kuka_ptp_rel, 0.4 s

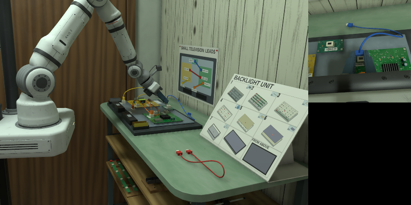R joints -32 32 120 -136 19 -28, 597 273 100, 69 16 -71, 22 -98 0, 17. Torso joints 524. Base. Camera 330 -1092 426, 15 96 -24, 99 -15 2

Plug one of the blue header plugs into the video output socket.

PTP_REL {A1 -0.05, A2 0.81, A3 -0.33, A4 0.35, A5 0.06, A6 -0.39}
GRIP(0.0)
